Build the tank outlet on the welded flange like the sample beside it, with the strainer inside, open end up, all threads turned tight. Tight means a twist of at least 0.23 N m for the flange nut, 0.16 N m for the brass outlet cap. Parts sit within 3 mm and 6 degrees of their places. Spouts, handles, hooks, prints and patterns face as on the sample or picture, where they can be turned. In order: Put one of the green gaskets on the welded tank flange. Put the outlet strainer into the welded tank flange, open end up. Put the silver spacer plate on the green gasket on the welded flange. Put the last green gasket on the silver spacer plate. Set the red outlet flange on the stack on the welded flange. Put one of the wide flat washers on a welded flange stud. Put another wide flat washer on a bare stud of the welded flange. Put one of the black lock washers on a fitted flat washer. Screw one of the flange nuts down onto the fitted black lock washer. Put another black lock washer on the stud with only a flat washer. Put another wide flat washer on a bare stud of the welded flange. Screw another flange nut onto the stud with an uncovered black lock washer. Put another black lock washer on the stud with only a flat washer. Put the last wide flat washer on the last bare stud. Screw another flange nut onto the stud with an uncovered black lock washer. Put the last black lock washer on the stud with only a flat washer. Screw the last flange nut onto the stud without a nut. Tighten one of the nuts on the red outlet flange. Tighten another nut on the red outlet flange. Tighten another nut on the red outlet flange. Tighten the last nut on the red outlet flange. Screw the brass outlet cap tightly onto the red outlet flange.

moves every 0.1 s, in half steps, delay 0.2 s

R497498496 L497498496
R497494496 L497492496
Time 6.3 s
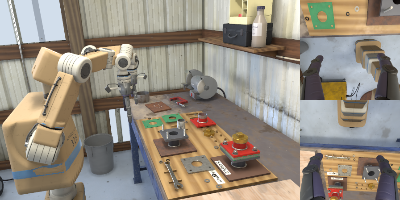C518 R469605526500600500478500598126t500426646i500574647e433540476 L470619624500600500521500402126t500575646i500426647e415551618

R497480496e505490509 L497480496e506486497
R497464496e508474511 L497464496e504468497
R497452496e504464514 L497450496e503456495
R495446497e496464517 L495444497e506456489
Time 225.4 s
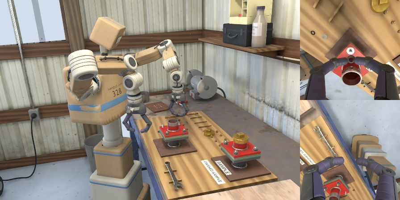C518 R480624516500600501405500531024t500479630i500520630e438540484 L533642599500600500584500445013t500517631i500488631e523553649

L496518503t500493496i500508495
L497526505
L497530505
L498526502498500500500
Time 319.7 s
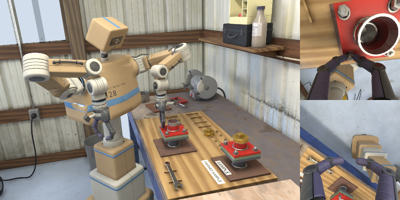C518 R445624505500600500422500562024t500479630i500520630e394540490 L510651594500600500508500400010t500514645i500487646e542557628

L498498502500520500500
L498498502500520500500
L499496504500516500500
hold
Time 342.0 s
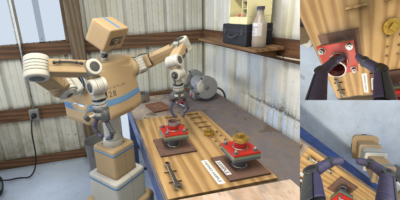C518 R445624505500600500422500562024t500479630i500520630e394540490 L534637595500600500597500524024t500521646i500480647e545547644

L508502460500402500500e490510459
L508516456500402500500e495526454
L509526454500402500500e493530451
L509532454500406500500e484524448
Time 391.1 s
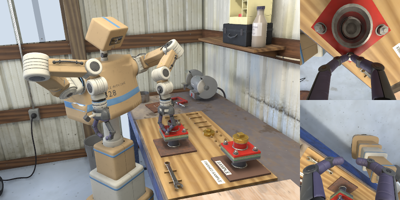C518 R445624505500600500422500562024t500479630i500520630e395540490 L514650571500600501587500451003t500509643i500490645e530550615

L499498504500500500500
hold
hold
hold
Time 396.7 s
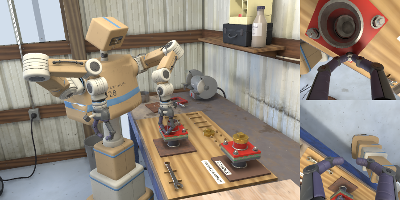C518 R445624505500600500422500562024t500479630i500520630e394540490 L514651570500600501573501432004t500510645i500489644e529551614

L499500504498506500500
L499500504498512500500e493494497
L499500504500514500500
L499498504500514500500
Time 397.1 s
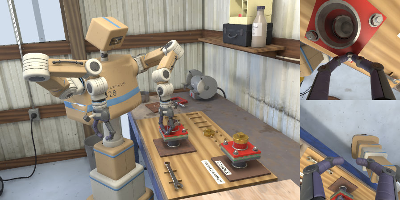C518 R445624505500600500422500562024t500479630i500520630e394540490 L514651570499600500570500429004t500510645i500489645e529550614

hold
L499500504500504500500
hold
hold
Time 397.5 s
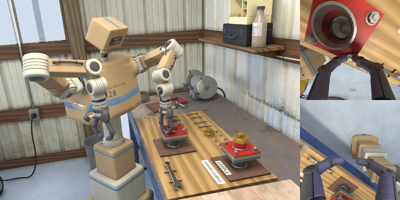C518 R445624505500600500422500562024t500479630i500520630e394540490 L514651570499600500566501425005t500510645i500489645e528549614

L499498504500500500500
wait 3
Lt500485493i500520491
Lt500497499i500504499
Lt500501500i500499500
Lt500502500i500497500
Lt500506499i500494500
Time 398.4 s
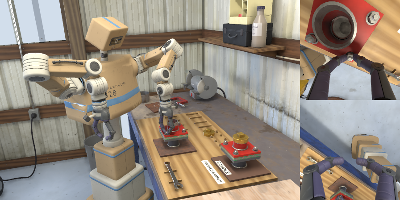C518 R445624505500600500422500562024t500479630i500520630e394540490 L514651570499600500566501425011t500514646i500486646e528549614

Lt500506499i500494500
Lt500507499i500493500
L500498502t500505500i500497501
Lt500502501i500500501
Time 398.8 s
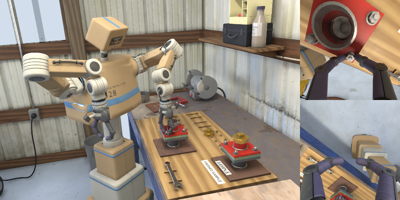C518 R445624505500600500422500562024t500479630i500520630e395540490 L514651570499600500565501424024t500521645i500480646e528549614

Lt500499501
L500496502500486500500
L500496502500454500500
L500496502500438500500
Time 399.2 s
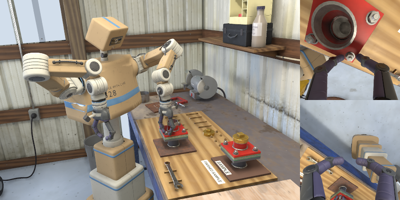C518 R445624505500600500422500562024t500479630i500520630e395540490 L514651570499600501568501427026t500522646i500479647e528550614

L500496502500460498500
hold
hold
L499496504t500496500i500504500
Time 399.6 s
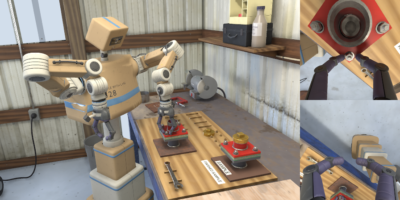C518 R445624505500600500422500562024t500479630i500520630e395540490 L514651570500600500586500449025t500521646i500480647e529551614

L499496506498500500500t500494500i500505500
L499496506i500505500
Lt500494500i500506500
Lt500494500i500506500
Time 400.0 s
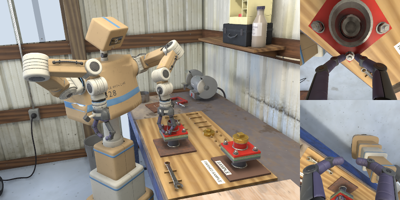C518 R445624505500600500422500562024t500479630i500520630e395540490 L514651570500600500586500449016t500516646i500484647e530551615

Lt500495498i500506497
L498498502500502500500t500487494i500520491
L499498504500508500500t500479488i500531482
L499498504500516500500t500476487i500534480
L499498504500520500500t500475487i500535480
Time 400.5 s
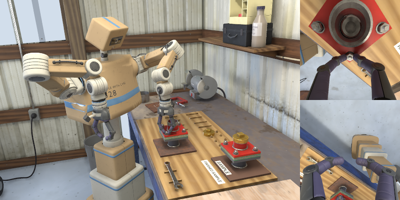C518 R445624505500600500422500562024t500479630i500520630e395540490 L514651570500600500585500447011t500514646i500486646e530551615

L499496504500520500500t500476487
L499496504500518500500
L498496502500518500500
L498496502500520500500
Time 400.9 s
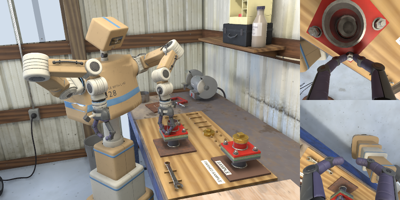C518 R445624505500600500422500562024t500479630i500520630e394540490 L514651570500600500577500436011t500514646i500486646e529550615

L499496504498520500500
hold
L499496504500506500500
hold
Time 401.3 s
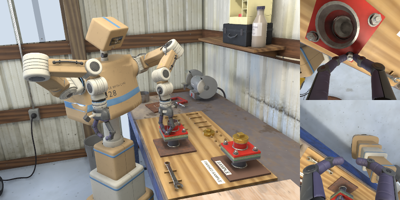C518 R445624505500600500422500562024t500479630i500520630e394540490 L514651570500600500569500428011t500514646i500486646e529550615

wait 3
Lt500486494i500521491
Lt500499500i500502500
Lt500502500i500498500
L498498502t500504500i500496500
Lt500505499i500495499
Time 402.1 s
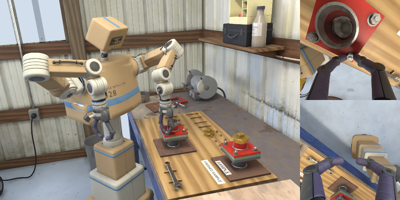C518 R445624505500600500422500562024t500479630i500520630e394540490 L514650571500600500569500427015t500516647i500485647e529550615

Lt500505499i500495499
Lt500503500i500497500
Lt500501500
hold
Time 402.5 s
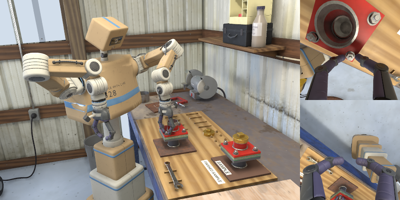C518 R445624505500600500422500562024t500479630i500520630e394540490 L514651570500600500568500427026t500522646i500479647e529550614

hold
L498498502500486500500
L498498502500456500500
L498496502500446500500e502506500
L498498502500468500500
hold
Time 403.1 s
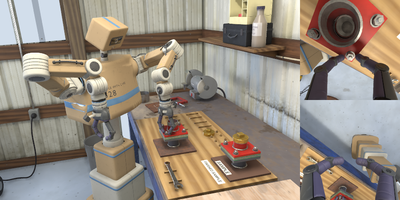C518 R445624505500600500422500562024t500479630i500520630e394540490 L513651570500600500581500442025t500521646i500479647e529551614

hold
hold
L501498504498500500500t500496500i500505500
hold
Lt500496500i500505500
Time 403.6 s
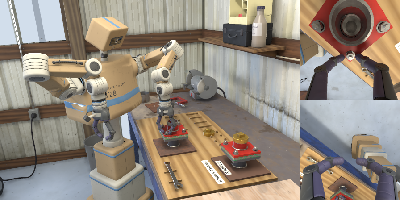C518 R445624505500600500422500562024t500479630i500520630e394540490 L513651570500600500586500449025t500521646i500479647e529551614

L501496504t500496500i500505500
Lt500496500i500505500
L501498504t500495500i500502500
L501498504500502498500t500495498i500509496
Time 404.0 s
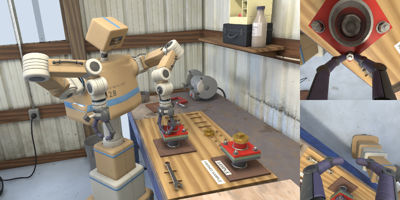C518 R445624505500600500422500562024t500479630i500520630e394540490 L514651570500600499586500449015t500516646i500485647e530551615

L499498504500510498500t500487494i500522489
L499498504500518500500t500479488i500534480
L501498504500522500500t500477488i500535480
L501496504500522500500t500477488
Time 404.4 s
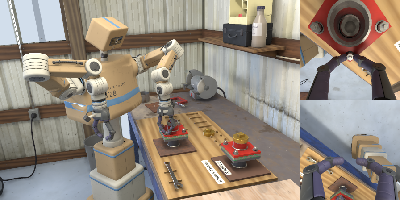C518 R445624505500600500422500562024t500479630i500520630e394540490 L514651570500600500582500443011t500515646i500487646e529550615

L499496504500514500500
hold
hold
L499496504500506500500
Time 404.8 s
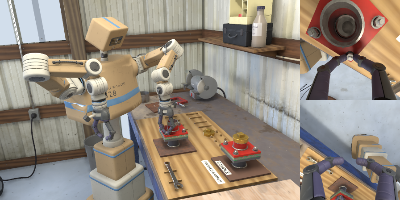C518 R445624505500600500422500562024t500479630i500520630e394540490 L514651570500600500576500435011t500514645i500486646e529550615

L499496504500510500500
L499496504500508500500
hold
hold
Lt500488495i500519492
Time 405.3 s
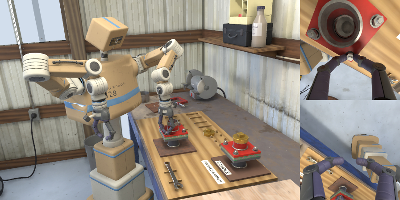C518 R445624505500600500422500562024t500479630i500520630e394540490 L514651570500600500574500433012t500515645i500486646e529550614

Lt500501500i500501500
Lt500502500i500498500
Lt500504500i500496500
L500498502t500509500i500489500
Lt500515500i500485500
Lt500510500i500489500
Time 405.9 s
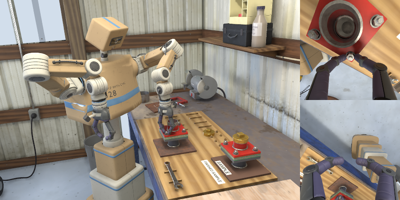C518 R445624505500600500422500562024t500479630i500520630e394540490 L514651570500600500573500432021t500520646i500482647e529550615

hold
hold
hold
L499486504
L499466504
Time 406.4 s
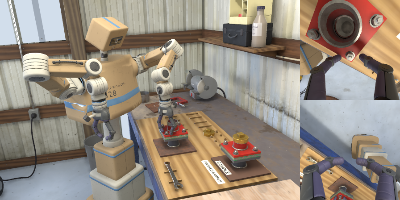C518 R445624505500600500422500562024t500479630i500520630e394540490 L514651570500600500573500432042t500530646i500471647e529550614

L505440507
L516416512500496500500
L537420529500492500500
L568452551500490500500
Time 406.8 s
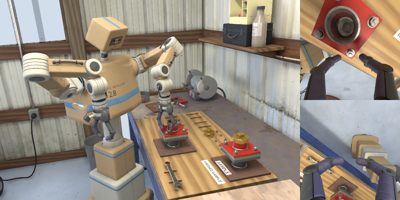C518 R445624505500600500422500562024t500479630i500520630e394540490 L515642571500600500574500432042t500530646i500471647e529542619

L592478565500490500500e538484569
L599494570500490500500e536492567
L599504570500490500500
L595514567500492500500e541526559
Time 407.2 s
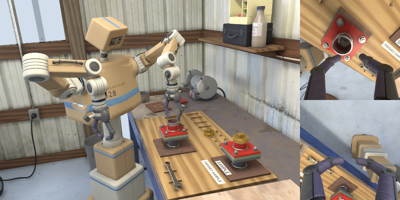C518 R445624505500600500422500562024t500479630i500520630e395540490 L530633581500600499578500438042t500530646i500471647e536538634

L591528566502492500500e546548554
L588542564502492498500e547564548
L586556560502492498500e540566541
L581564559500492498500e531562534
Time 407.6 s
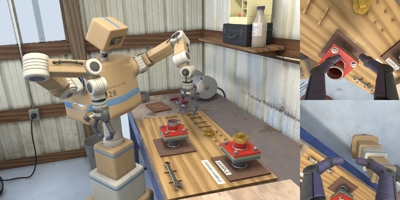C518 R445624505501600500422500562024t500479630i500520630e394540490 L550637595499600499582500443042t500530646i500471647e546546647

L577566557500492498500e524560529
L575564554500492498500e520560525
L568562549500492498500e516562516
L556554540500492498500
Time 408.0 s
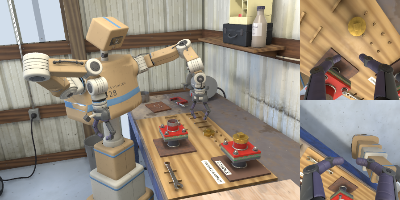C518 R445624505500600500422500562024t500479630i500520630e394540490 L568651607499600500585501448042t500530646i500471647e551559655

L539542529
L520534515500498498500e503534493
L505522505e504528497
L498508502
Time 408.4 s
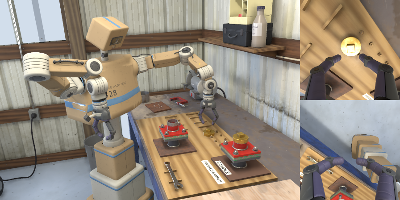C518 R445624505500600500422500562024t500479630i500520630e394540490 L579663615499600499587500451042t500530646i500471647e553568656

hold
hold
hold
hold
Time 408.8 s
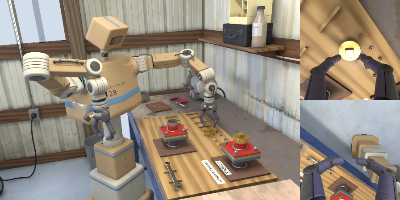C518 R445624505500600500422500562024t500479630i500520630e395540489 L580665615500600499587500451042t500530646i500471647e553570656

hold
L496496499
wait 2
L498498500
hold
L498500502500498500500
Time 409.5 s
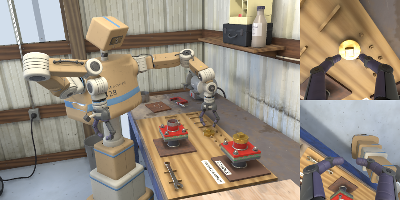C518 R445624505500600500422500562024t500479630i500520630e395540489 L580665615500600499587500451042t500530646i500471647e553570656

L496514503502496500500
L496530503502494500500
L496534501
L496528503
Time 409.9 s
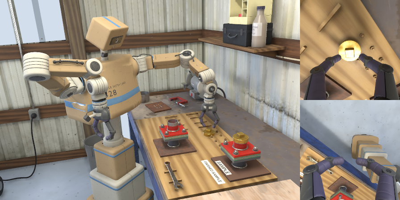C518 R445624505500600500422500562024t500479630i500520630e395540489 L579668615500600500589500454042t500530646i500471647e553572655

L498514502
hold
hold
Lt500496500i500505500
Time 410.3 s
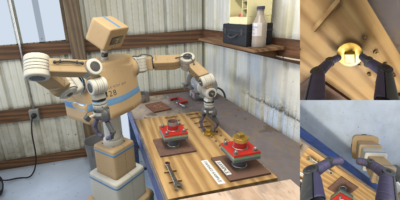C518 R445624505500600500422500562024t500479630i500520630e395540489 L579673615500600500589500454042t500530646i500471647e553575654

hold
Lt500496500i500505500
Lt500496500i500505500
Lt500496500i500505500
Lt500496500i500505500
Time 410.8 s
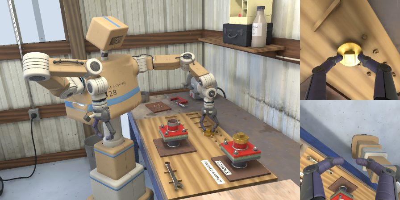C518 R445624505500600500422500562024t500479630i500520630e395540489 L579673615500600500589500454032t500525646i500476647e553575654

Lt500496500i500505500
Lt500496500i500505500
Lt500496500i500500499
Lt500497499i500507498
Lt500488495i500520491
Lt500480491i500533484
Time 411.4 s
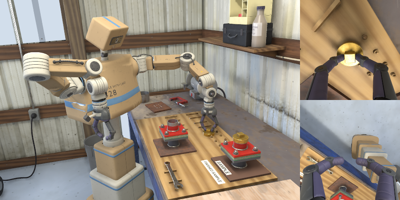C518 R445624505500600500422500562024t500479630i500520630e395540489 L579673615500600500589500454022t500519646i500481646e553575654

Lt500477489i500536481
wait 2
L496492501i500534482
L496484501
L492466499500498498500
L483448494500494498500
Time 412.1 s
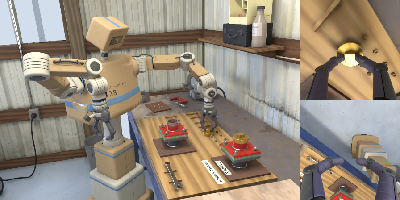C518 R445624505500600500422500562024t500479630i500520630e394540489 L579672615500600500589500454019t500519645i500482646e553574654

L459432480500486500500
L432422466500476500500
L419420457500470500500e492454485
L414418454500470502500e486440474
